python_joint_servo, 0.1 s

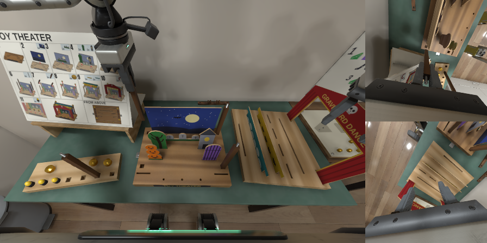R joints 108 92 -91 128 -79 104 -97, 289 -366 282, -1 0 -100, 71 71 0, 60. L joints 112 38 -105 101 -73 87 -30, 440 151 284, 0 0 -100, -100 0 0, 13. Torso joints 421. Base. Head 0 52. Camera 115 0 527, 61 0 -79, 0 -100 0
right.servo_j([1.891, 1.613, -1.584, 2.242, -1.379, 1.821, -1.700])
right.gripper.move(0.060)
left.servo_j([1.962, 0.662, -1.827, 1.756, -1.270, 1.514, -0.530])
left.gripper.move(0.013)
torso.move(0.421)
base.move(0.000, 0.000, 0.000)
head.move(0.001, 0.909)

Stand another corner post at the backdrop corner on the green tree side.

right.servo_j([1.890, 1.614, -1.585, 2.242, -1.379, 1.820, -1.701])
left.servo_j([1.868, 0.671, -1.870, 1.790, -1.366, 1.417, -0.507])
left.gripper.move(0.000)
head.move(0.001, 0.908)
